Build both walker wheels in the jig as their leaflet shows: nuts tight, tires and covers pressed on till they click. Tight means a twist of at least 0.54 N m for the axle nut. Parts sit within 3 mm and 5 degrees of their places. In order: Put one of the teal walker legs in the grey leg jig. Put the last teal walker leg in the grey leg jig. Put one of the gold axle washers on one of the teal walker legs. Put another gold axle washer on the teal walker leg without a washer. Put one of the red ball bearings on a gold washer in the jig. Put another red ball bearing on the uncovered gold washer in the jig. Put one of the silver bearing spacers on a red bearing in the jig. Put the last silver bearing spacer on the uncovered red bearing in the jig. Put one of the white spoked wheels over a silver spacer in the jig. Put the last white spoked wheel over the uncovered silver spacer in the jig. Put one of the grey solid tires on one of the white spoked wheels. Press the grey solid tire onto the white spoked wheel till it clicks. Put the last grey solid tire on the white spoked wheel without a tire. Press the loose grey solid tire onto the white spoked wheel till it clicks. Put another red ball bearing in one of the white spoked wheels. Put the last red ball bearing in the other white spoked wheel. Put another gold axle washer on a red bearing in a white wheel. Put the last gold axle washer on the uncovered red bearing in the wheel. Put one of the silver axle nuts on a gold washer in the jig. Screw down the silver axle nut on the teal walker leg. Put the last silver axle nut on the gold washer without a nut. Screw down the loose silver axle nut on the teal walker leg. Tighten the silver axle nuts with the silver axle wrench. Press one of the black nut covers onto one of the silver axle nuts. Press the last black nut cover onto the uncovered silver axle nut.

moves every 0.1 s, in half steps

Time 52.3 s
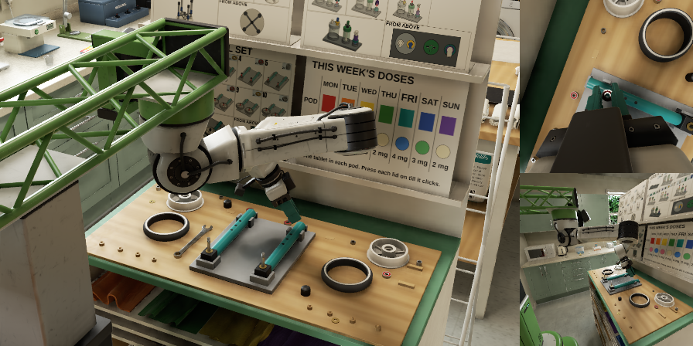C528 R522741632549587504507501400020e548653580

R448480383499534499500e509510475
R448482386497532497500
R447482387499530496500e499494504
R448484389499528496500e493476521
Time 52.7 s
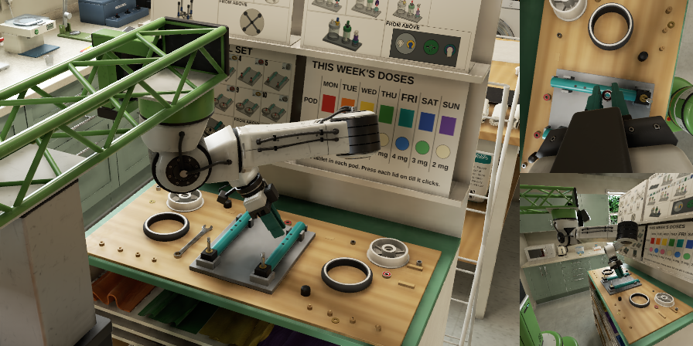C528 R511737609550586493486501401020e549654577

R451484394499524496500e488474531
R462488417497520497500e488480531
R474492442497514497500e490482530
R486496469499508499500e491490520
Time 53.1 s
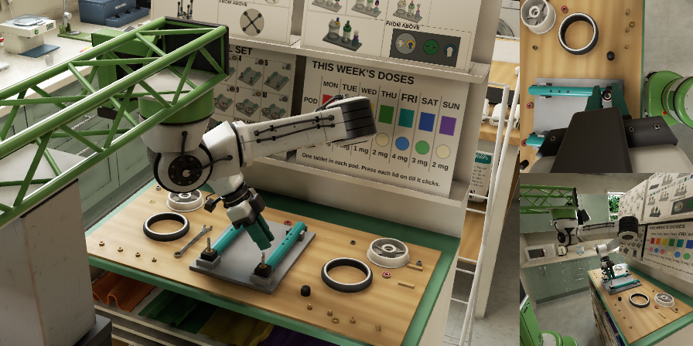C528 R504735593551585486474501404020e547649583

hold
hold
hold
R500506500
